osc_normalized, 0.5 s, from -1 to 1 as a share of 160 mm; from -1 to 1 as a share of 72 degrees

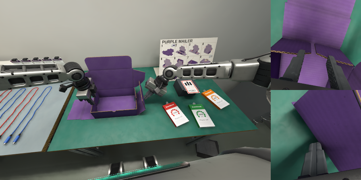R 426 -126 69, 2 49 -87, 39 80 46, 0. L 447 182 85, 6 0 -100, 100 -7 6, 41. Base. Head -9 50. Camera 112 -14 522, 64 -10 -76, -15 -99 0

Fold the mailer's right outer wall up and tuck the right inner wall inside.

[0.008, 0.086, 0.008, 0.108, -0.006, -0.002, 1.00, 0.000, 0.000, 0.000, 0.000, 0.000, 0.000, 0.22, 0.000, 0.000, 0.000, 0.000, 0.000]
